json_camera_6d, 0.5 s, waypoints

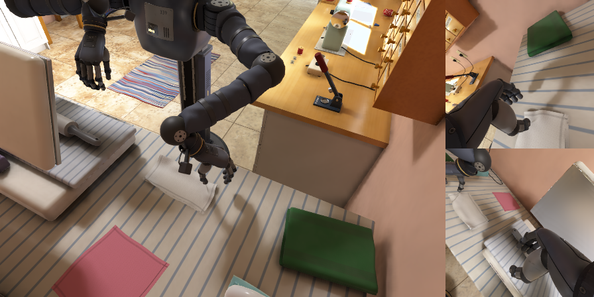R -364 -208 848, -4 69 73, -10 72 -69, 40, tips 15 19 124, 21 74 125, 4 75 126, -13 75 122, -28 77 109. L -20 94 822, -4 69 72, -99 7 -13, 46, tips 15 -16 124, 21 -77 125, 4 -78 125, -13 -78 122, -28 -79 109. Camera 723, 4 -68 -73
{"right": {"position": [-0.364, -0.208, 0.848], "rotation": [0.994, 0.102, -0.042, -0.102, 0.720, -0.687], "gripper": 0.040, "thumb": [0.015, 0.019, 0.124], "index": [0.021, 0.074, 0.125], "middle": [0.004, 0.075, 0.126], "ring": [-0.013, 0.075, 0.122], "little": [-0.028, 0.077, 0.109]}, "left": {"position": [-0.020, 0.094, 0.822], "rotation": [0.141, 0.721, -0.678, -0.989, 0.072, -0.129], "gripper": 0.046, "thumb": [0.015, -0.016, 0.124], "index": [0.021, -0.077, 0.125], "middle": [0.004, -0.078, 0.125], "ring": [-0.013, -0.078, 0.122], "little": [-0.028, -0.079, 0.109]}}

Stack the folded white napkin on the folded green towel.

{"right": {"position": [-0.364, -0.208, 0.849], "rotation": [0.994, 0.101, -0.042, -0.102, 0.720, -0.687], "gripper": 0.040, "thumb": [0.015, 0.019, 0.124], "index": [0.021, 0.074, 0.125], "middle": [0.004, 0.075, 0.125], "ring": [-0.013, 0.075, 0.122], "little": [-0.028, 0.077, 0.109]}, "left": {"position": [-0.075, 0.064, 0.860], "rotation": [0.256, 0.710, -0.656, -0.966, 0.157, -0.208], "gripper": 0.046, "thumb": [0.015, -0.016, 0.124], "index": [0.021, -0.077, 0.125], "middle": [0.004, -0.078, 0.125], "ring": [-0.013, -0.078, 0.122], "little": [-0.028, -0.079, 0.109]}}
